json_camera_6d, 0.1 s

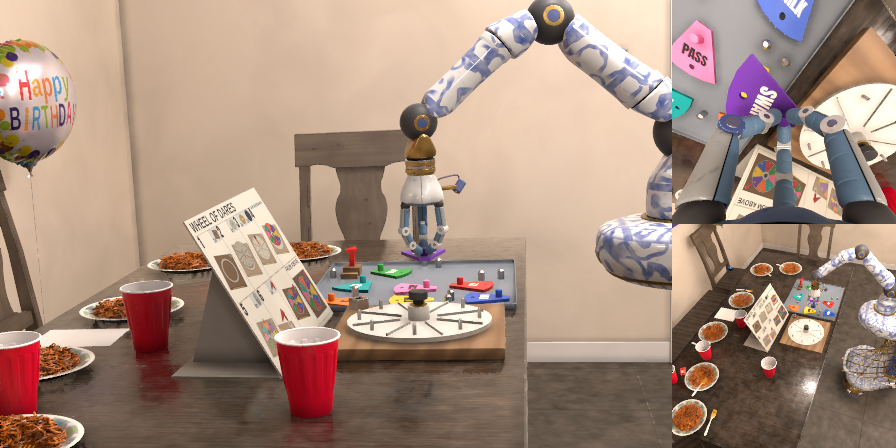R 176 47 2170, 5 99 16, -7 16 -98, 7, tips 0 -11 145, 10 5 145, -10 6 146. Base. Camera 1292, -5 -99 -16
{"arm": {"position": [0.176, 0.047, 2.170], "rotation": [0.996, -0.042, -0.075, -0.067, 0.164, -0.984], "gripper": 0.007, "thumb": [0.000, -0.011, 0.145], "index": [0.010, 0.005, 0.145], "middle": [-0.010, 0.006, 0.146]}, "base": [0.000, 0.000, 0.000]}

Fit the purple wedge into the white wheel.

{"arm": {"position": [0.154, 0.058, 2.113], "rotation": [0.963, -0.088, 0.255, 0.266, 0.140, -0.954], "gripper": 0.028, "thumb": [0.000, 0.015, 0.127], "index": [-0.022, -0.012, 0.118], "middle": [0.023, -0.014, 0.115]}, "base": [0.000, 0.000, 0.000]}
